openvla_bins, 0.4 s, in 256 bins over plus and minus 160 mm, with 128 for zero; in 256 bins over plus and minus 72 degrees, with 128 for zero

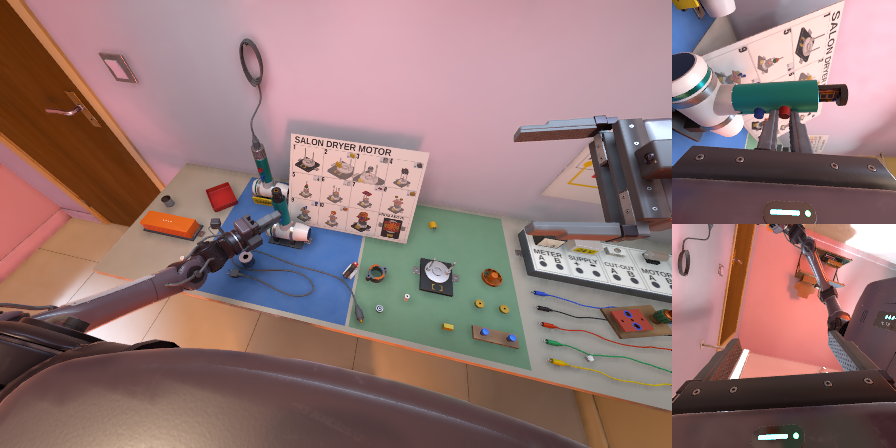R 230 -53 291, -97 -2 25, -9 96 -28, 110. L -180 -20 751, 70 -51 50, 19 -54 -82, 13. Base. Camera 757, 0 -59 -81

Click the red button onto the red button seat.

128 128 128 128 128 128 255 129 126 130 128 128 128 18 128 128 128
